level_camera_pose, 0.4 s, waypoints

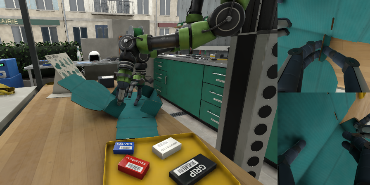R -40 265 753, -33 72 -62, -34 -70 -63, 78, tips 0 -48 145, 12 47 147, -12 47 147. L -89 235 637, -25 94 22, 4 23 -97, 0, tips 0 6 144, 12 -8 147, -12 -9 146. Base. Camera 316, -1 29 96, 100 2 0
R490566438467572438466430437078t500500500i500500500m500500500 L478559409475594522504523403000t500500500i500500500m500500500 B500500500

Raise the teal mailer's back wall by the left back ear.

R491569439467570437467429438107t500471495i500501500m500501500 L486563411472594519504521402000t500481490i500521489m500516492
